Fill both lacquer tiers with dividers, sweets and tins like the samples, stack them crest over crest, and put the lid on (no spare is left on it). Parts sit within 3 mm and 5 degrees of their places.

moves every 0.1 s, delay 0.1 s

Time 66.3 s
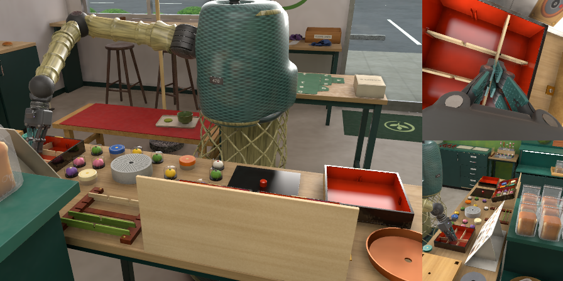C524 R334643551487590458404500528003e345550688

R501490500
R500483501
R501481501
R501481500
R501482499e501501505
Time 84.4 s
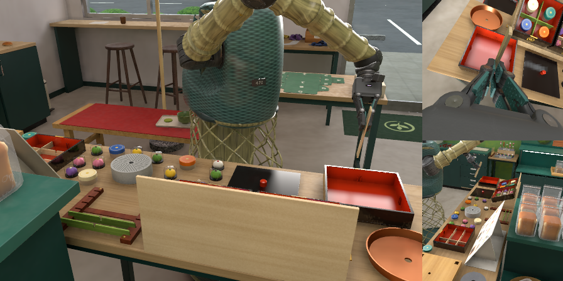C524 R617604511482571432403500525003e529506507

R501500501
hold
R500500500
hold
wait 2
R498500495495500501500
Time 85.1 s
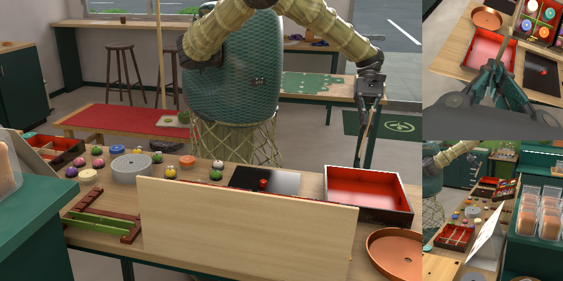C524 R618604511482571432403500525003e531506508

R496500488490500502500
R494499480484500504500
R493500475480501506500e522494516
R494503478481500505500e522500513
R496507486486500503500
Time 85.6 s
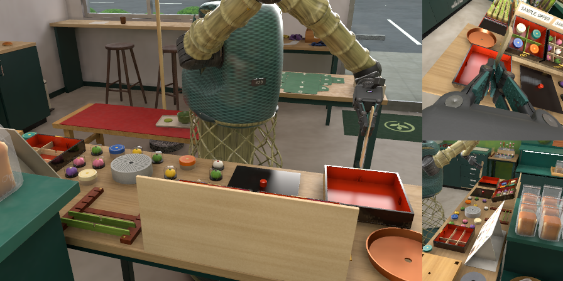C524 R615605502477551417403500526003e538503513

R498511495493500502500
R500514502
R502513504
R501511502
R500508501
